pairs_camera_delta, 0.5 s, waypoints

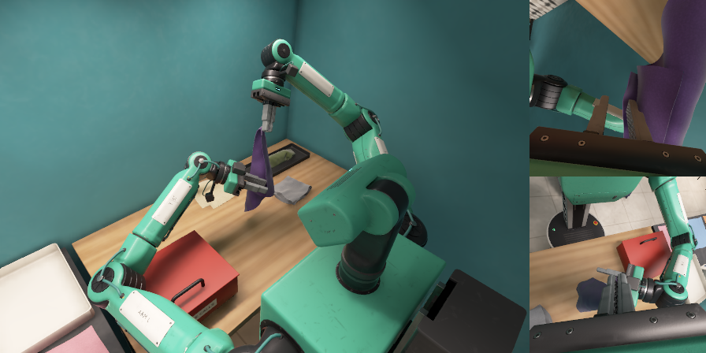R 7 -139 877, -13 99 -2, -74 -11 -66, 3. L -6 30 967, 90 29 32, -8 -61 79, 27. Base. Camera 841, 3 -79 -61

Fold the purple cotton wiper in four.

R: position x=+0 y=+0 z=+0 rotation rx=+0.0 ry=-0.1 rz=+0.0 grip=+1 | L: position x=+2 y=-2 z=-1 rotation rx=+0.5 ry=-5.1 rz=-3.7 | base forward=+0 left=+0 turn_left=+0.0
